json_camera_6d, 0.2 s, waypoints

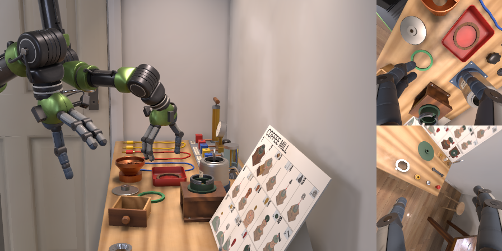R -217 65 1032, 52 84 -18, 54 -48 -69, 126, tips 0 -75 146, 12 74 147, -12 74 147. L -75 81 1536, -1 97 23, 76 -14 63, 88, tips 0 53 145, 12 -53 147, -12 -52 146. Base. Camera 551, 1 -97 -22
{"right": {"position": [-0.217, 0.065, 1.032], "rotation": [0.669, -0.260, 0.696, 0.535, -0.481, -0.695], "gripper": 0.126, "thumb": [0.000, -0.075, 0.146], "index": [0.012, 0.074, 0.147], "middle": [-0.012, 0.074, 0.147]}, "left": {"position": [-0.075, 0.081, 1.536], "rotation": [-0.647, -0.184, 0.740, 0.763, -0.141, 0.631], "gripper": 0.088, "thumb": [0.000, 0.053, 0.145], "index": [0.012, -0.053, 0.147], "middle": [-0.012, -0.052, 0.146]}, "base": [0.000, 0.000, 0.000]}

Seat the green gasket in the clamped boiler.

{"right": {"position": [-0.217, 0.064, 1.032], "rotation": [0.668, -0.260, 0.697, 0.539, -0.478, -0.694], "gripper": 0.126, "thumb": [0.000, -0.075, 0.146], "index": [0.012, 0.074, 0.147], "middle": [-0.012, 0.074, 0.147]}, "left": {"position": [-0.080, 0.124, 1.498], "rotation": [-0.409, -0.208, 0.888, 0.912, -0.081, 0.401], "gripper": 0.050, "thumb": [0.000, 0.033, 0.131], "index": [0.012, -0.032, 0.132], "middle": [-0.012, -0.030, 0.130]}, "base": [0.000, 0.000, 0.000]}
